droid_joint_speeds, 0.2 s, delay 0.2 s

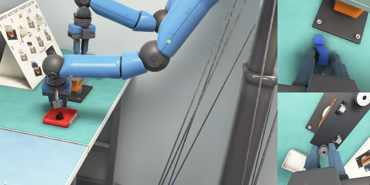R joints -19 26 83 0 -108 -114, 558 -54 1001, 0 0 -100, 74 67 0, 21. L joints 6 20 63 35 -82 -91, 569 141 880, 10 -56 -82, -98 -17 1, 34. Torso joints 805. Base. Camera 119 1462 1541, 11 -91 -39, -98 -17 12

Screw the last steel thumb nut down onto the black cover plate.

[0.00, 0.01, -0.01, -0.01, -0.01, 2.27, 0.99, 0.00, 0.00, 0.00, 0.00, 0.00, 0.00, 0.63, 0.000, 0.000, 0.000, 0.00]
